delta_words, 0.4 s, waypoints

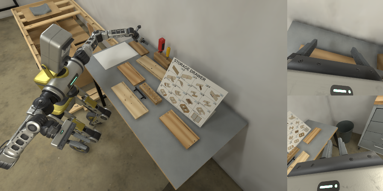R -251 678 245, 86 46 -24, -27 0 -96, 20. L -5 940 1368, 52 74 44, 64 1 -77, 110. Base. Camera 1001, 0 80 60, 100 0 0

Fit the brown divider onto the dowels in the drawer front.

L left 15 up 5 near 10 ccw 28 tipleft 1 B500500500
